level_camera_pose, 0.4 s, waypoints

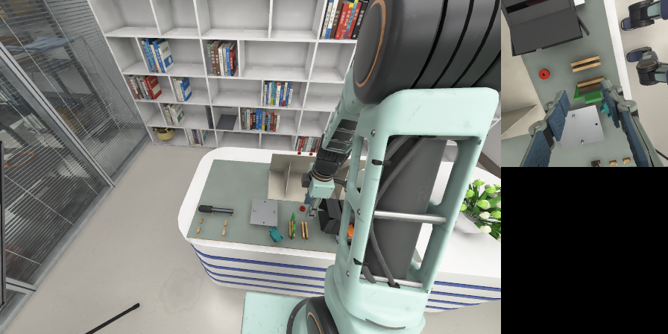R 213 596 378, 1 100 1, -11 1 -99, 49. Base. Camera 787, 0 72 70, 100 0 0
R553649345501600501489501401049 B500500500

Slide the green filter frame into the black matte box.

R544656344500600501489501401049
